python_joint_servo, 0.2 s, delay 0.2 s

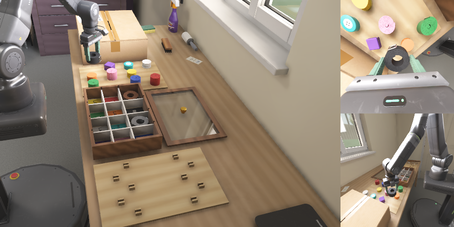R joints -52 45 94 0 41 95, 401 331 125, 0 0 -100, -68 -73 0, 69. Torso joints 481. Base. Camera 290 -1059 853, 29 73 -62, 95 -31 8
arm.servo_j([-0.905, 0.780, 1.634, 0.005, 0.722, 1.652])
arm.gripper.move(0.069)
torso.move(0.481)
base.move(0.000, 0.000, 0.000)

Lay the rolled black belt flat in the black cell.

arm.servo_j([-0.674, 0.725, 1.740, 0.001, 0.675, 1.424])
arm.gripper.move(0.065)
